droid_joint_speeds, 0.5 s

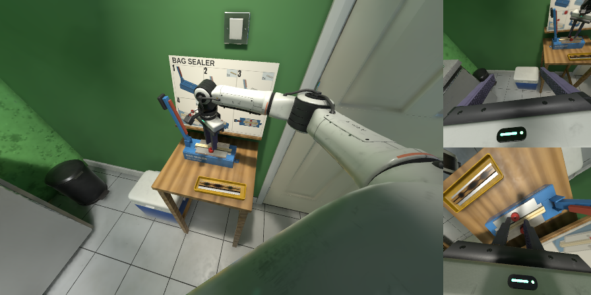R joints 77 30 -80 70 -107 88 -60, 588 -218 112, 8 -6 -100, 98 17 7, 36. L joints -18 48 65 125 -85 89 -22, 383 427 340, 76 -37 -54, -46 -89 -4, 128. Torso joints 352. Base. Head -28 46. Camera 142 -37 582, 62 -32 -72, -46 -89 0

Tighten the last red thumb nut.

[0.02, -0.02, -0.11, -0.10, 0.18, -0.07, -2.20, 0.72, 0.00, 0.00, 0.00, 0.00, 0.00, 0.00, 0.00, 0.00, 0.000, 0.000, 0.000, 0.000, 0.00, 0.00]
